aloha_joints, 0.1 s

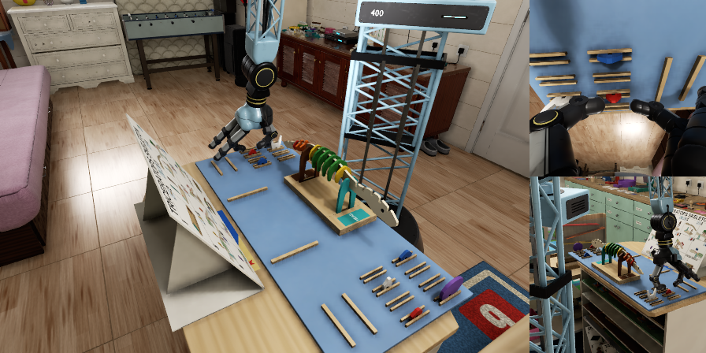R joints 23 64 -13 117 10 -1 1, 444 -347 828, -10 -18 -98, 76 -64 4, 38, tips 0 -32 158, 30 125 157, 0 30 161, -30 125 157. Torso joints 727. Base. Camera 1263 129 1348, -74 -38 -56, -46 89 -1
[0.408, 1.112, -0.232, 2.049, 0.180, -0.014, 0.014, 0.25, 0.000, -0.032, 0.158, 0.030, 0.125, 0.157, 0.000, 0.030, 0.161, -0.030, 0.125, 0.157, 0.727, 0.000, 0.000, 0.000]

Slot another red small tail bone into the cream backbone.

[0.414, 1.132, -0.229, 2.036, 0.180, -0.021, 0.013, 0.25, 0.000, -0.032, 0.158, 0.030, 0.124, 0.157, 0.000, 0.030, 0.161, -0.030, 0.125, 0.157, 0.726, 0.000, 0.000, 0.000]
